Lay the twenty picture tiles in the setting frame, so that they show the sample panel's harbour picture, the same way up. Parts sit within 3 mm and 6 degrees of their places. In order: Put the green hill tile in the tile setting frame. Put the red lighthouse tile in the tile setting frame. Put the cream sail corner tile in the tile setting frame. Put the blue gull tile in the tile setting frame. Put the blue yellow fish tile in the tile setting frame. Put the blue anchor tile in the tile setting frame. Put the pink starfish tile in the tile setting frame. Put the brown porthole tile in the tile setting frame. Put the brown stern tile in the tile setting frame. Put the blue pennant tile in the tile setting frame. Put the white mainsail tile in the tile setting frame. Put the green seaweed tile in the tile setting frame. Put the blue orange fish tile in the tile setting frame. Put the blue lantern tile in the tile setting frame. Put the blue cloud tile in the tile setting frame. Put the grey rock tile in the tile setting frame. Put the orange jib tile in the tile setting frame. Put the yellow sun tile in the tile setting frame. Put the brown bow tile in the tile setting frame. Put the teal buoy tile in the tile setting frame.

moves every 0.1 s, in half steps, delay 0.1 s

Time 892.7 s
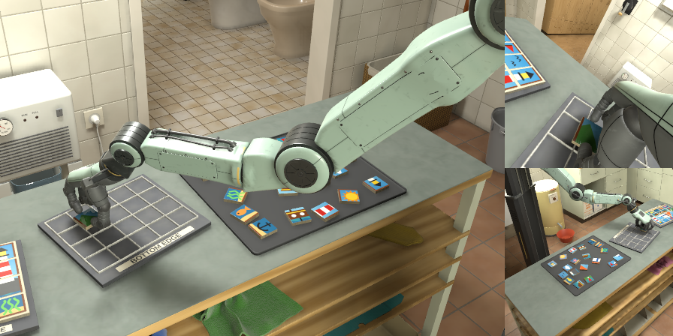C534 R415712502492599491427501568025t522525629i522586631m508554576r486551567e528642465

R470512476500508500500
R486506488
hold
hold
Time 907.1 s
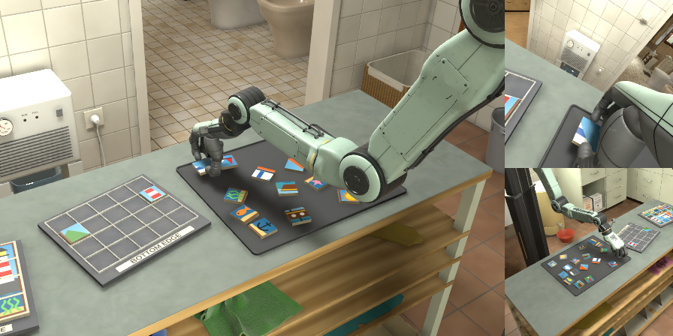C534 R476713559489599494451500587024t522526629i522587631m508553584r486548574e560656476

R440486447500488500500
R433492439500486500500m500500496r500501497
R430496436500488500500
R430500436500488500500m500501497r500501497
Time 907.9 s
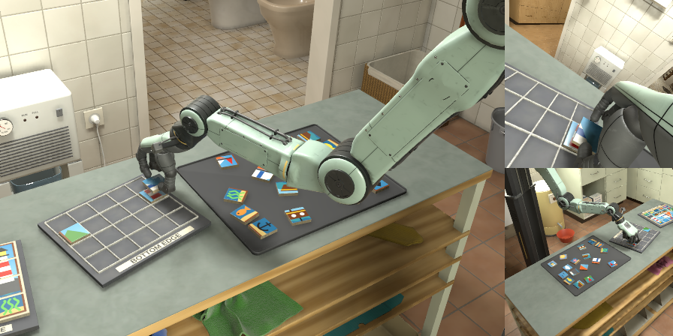C534 R448711534491599492436500577025t522526629i522587631m508554577r486550568e548653471

R460512463499490501500
R474512478499492501500
R489508488
hold
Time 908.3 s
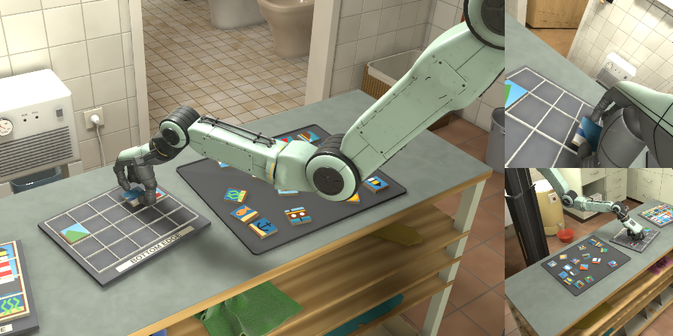C534 R439714526492599492430500572025t522526629i522587631m508554576r486552568e543650470

hold
hold
R500510500
R500520500
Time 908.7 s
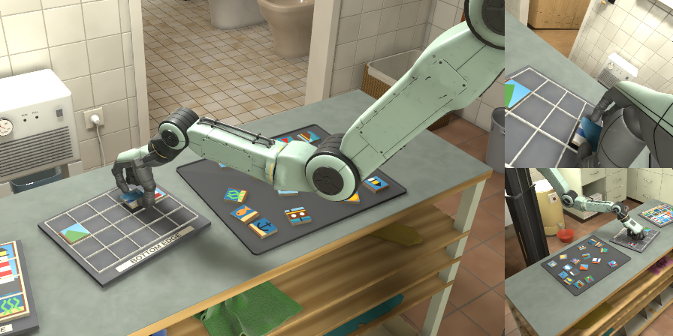C534 R438714525491599491430500571025t522526629i522587631m508554576r486552568e543650470

R500520500
R499512501
hold
hold
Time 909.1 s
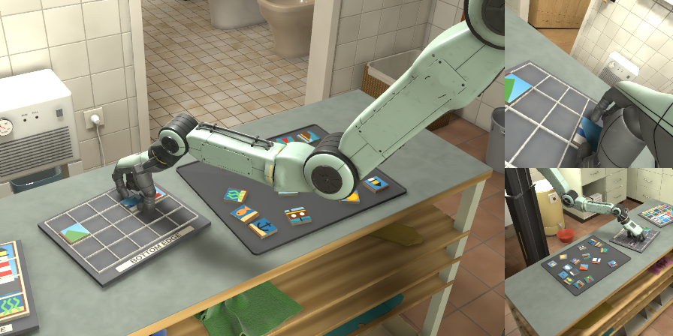C534 R438718525491599491430500571025t522526629i522587631m508554576r486552568e542650470

hold
hold
Rt500505499i501495499
R500498500t500501500i500499500
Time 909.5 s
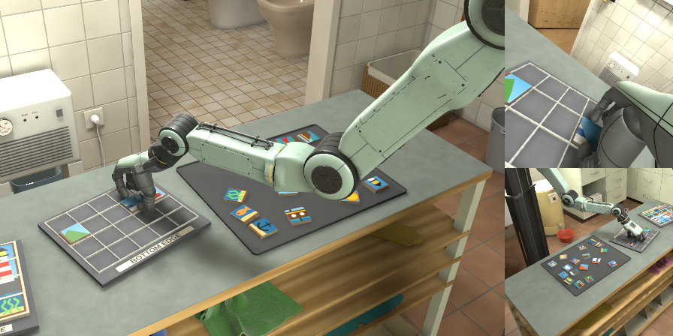C534 R438718525491599491430500571025t522526629i522587631m508554576r486552568e542650471

Rt500499500i500501500
R500498500
R500490500t500498500i500502500
R504480502t500497500i500503500m500499504r500498504
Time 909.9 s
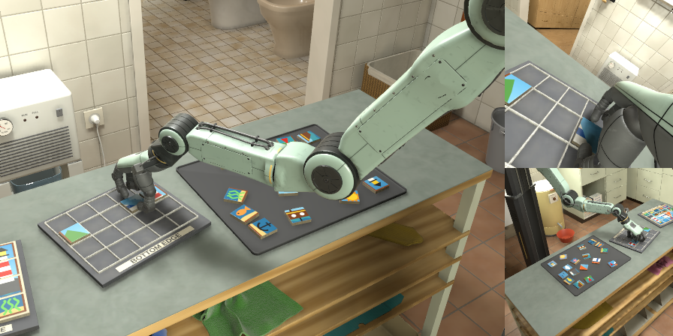C534 R438717525491599491430500572026t522525629i522587631m508554576r486552568e542650470

R515476505500508500500m500499507r500499506
R531476513500518500500t500498499r500499506
R550480522500526500500m500500507r500499506
R567484531500532500500m500500506r500498505
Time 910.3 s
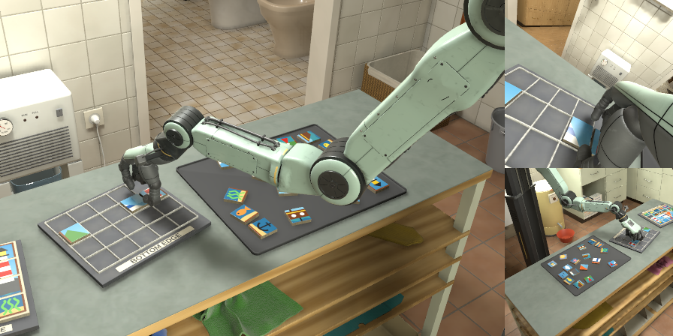C534 R443712527490599492437500578030t522522629i522590631m508553582r486551574e545652469

R582492536500534497500m500499506r500498505
R592496541500534497500
R597498544500534500500
R599500542500534500500m500500501r500500501
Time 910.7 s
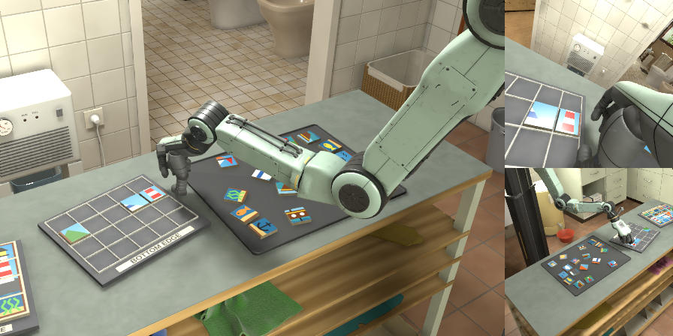C534 R462710536489599495459500591030t522522629i522590631m508552589r486548579e555657466

R599502542500536497500
R597502544500536497500
R596500545501536499500
R597502544501534499500
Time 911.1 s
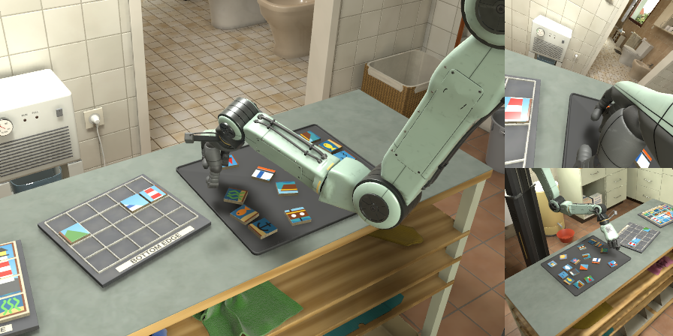C534 R483710545487599498485500599030t522522629i522590631m508552589r486548580e565660463

R597502544500534497500
R596500542499536499500
R596500542500536497500
R597502544500534497500
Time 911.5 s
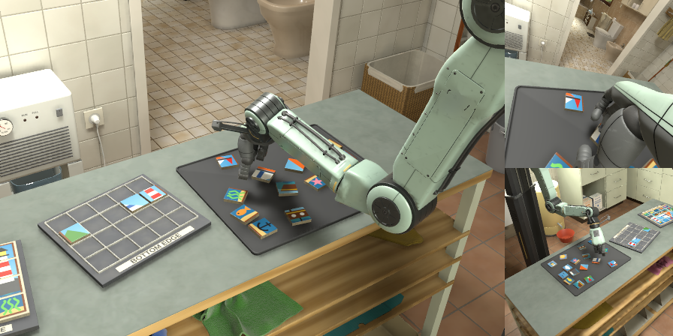C534 R505710555487599501512501599030t522522629i522590631m508552589r486549580e572662462

R597500544501534499500
R597502544501536499500
R596502542501536499500
R594500544500536497500
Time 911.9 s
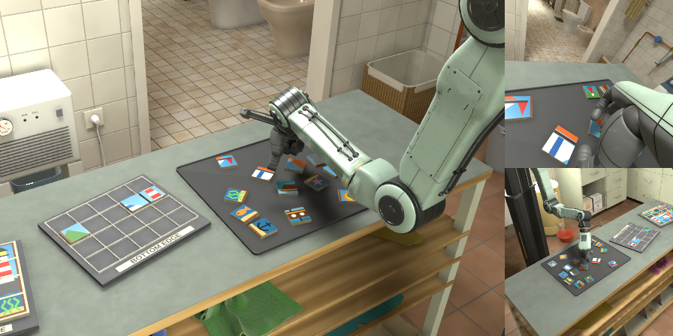C534 R526710565488599505538500593030t522522629i522590631m508552590r486549580e575662462

R597500544500536497500
R597500544500534497500
R594504544501534499500
R593506545501536499500
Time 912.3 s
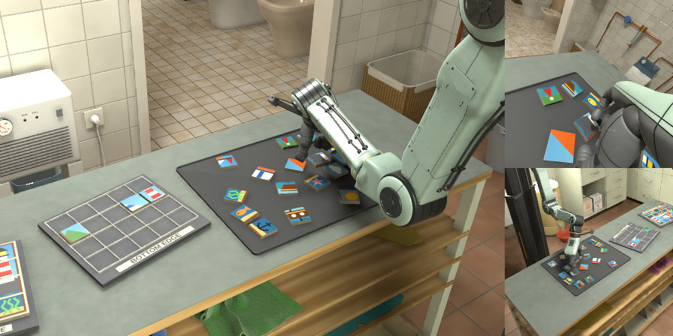C534 R548710574490599507561500579030t522522629i522590631m508552590r486549580e577662466

R585512539499536499500
R574514533499534499500
R556516525501528499500
R535516517501520499500
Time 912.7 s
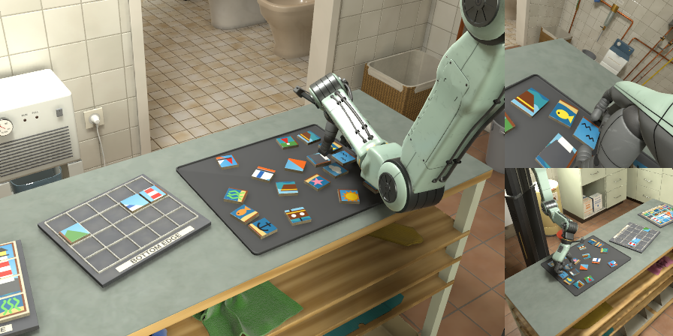C534 R566713582492599509580501560030t522522629i522590631m508552590r486549580e578660473

R518510508500512497500
hold
hold
hold
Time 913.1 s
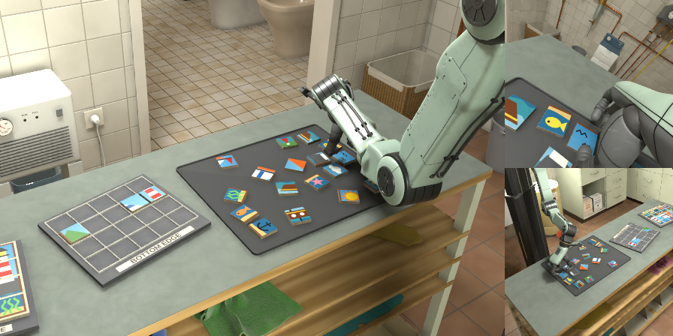C534 R569715584493599510584500554030t522522629i522590631m508552590r486549580e578659476

hold
hold
R497500500
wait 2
R500500500
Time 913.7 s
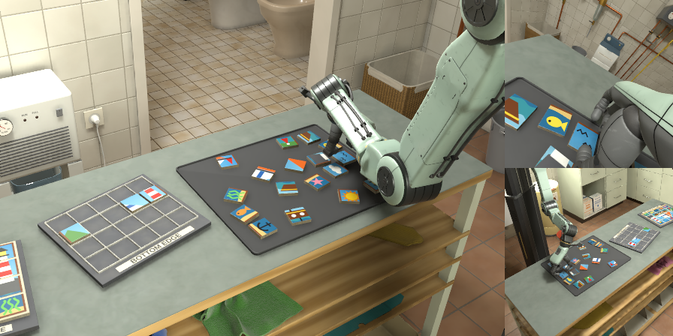C534 R569715584494599510584500554030t522522629i522590631m508552590r486549580e578659476

hold
R500502500
R500516500
R500528500500498500500
R501526499
R501518499
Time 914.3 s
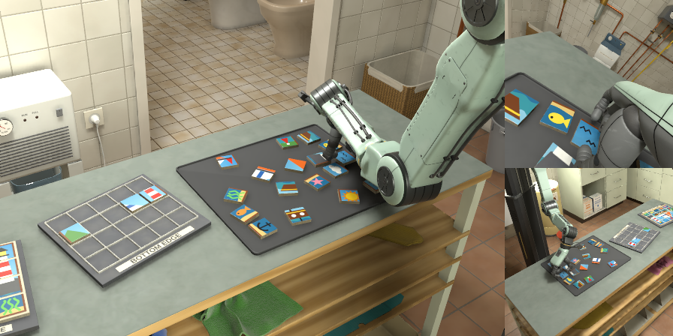C534 R569719584493599510583500555030t522522629i522590631m508552590r486549580e578659476

R500508500
hold
hold
R499500501t500504500i500497499
Rt500505500i500495499
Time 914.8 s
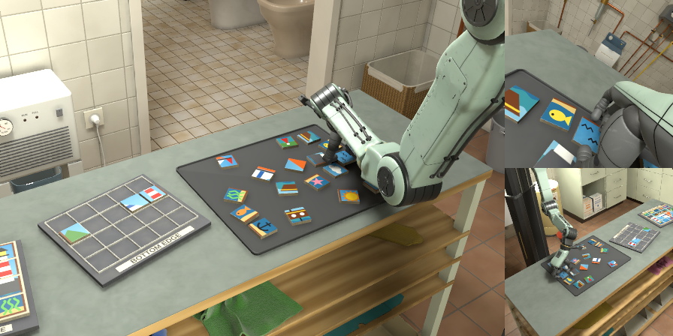C534 R569720584493599510583500555030t522522628i522590631m508552590r486549580e578659476

R500500503i500495500
Rt500503500i500495500
R500500500t500501500i500499500
Rt501504499i501496499m500500497r500500497
R500488500t501508497i501493497m500499496r500500496
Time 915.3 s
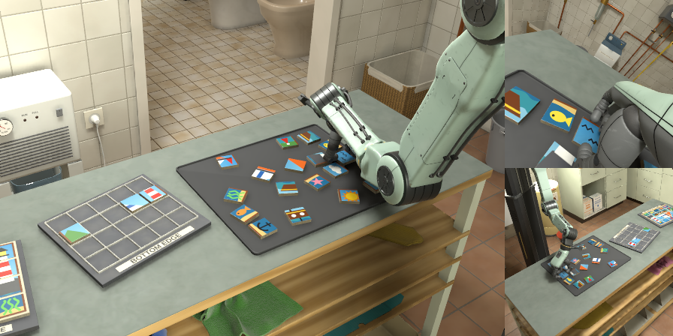C534 R569720584493599510583500555025t522525629i522586631m508552590r486549580e578659477

R499474499
R486466494500492500500t500509498i501491497m500500496r500500497
R471464489500484500500m500500496r500500497
R451470482500476500500m500500496r500500497
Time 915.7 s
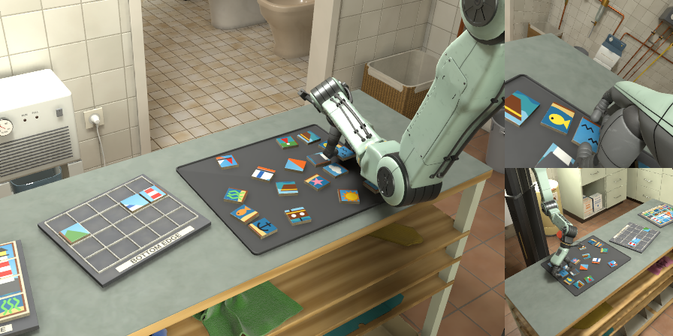C534 R568716584493599510582500557024t523526629i522587631m508552585r486549576e578659476

R433478477500470500500m500500496r500501497
R419486471500468500500m500500496r500501497
R409492469500468500500
R405498468499468501500m500501497r500501497
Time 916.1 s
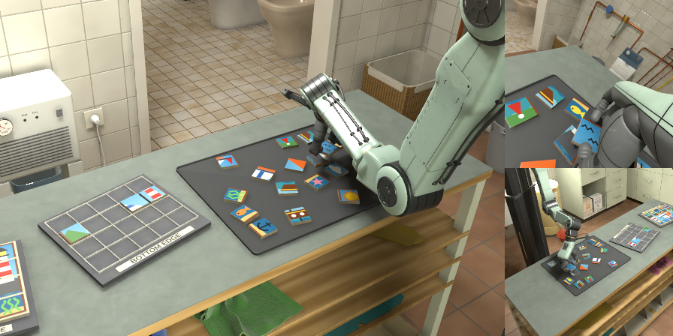C534 R554710579492599508568499573024t522526629i522586631m508552580r486549572e577661471

R405500468499468501500
R407500466500468503500
R405500465500468503500m500501498r500501498
R404500466500468500500
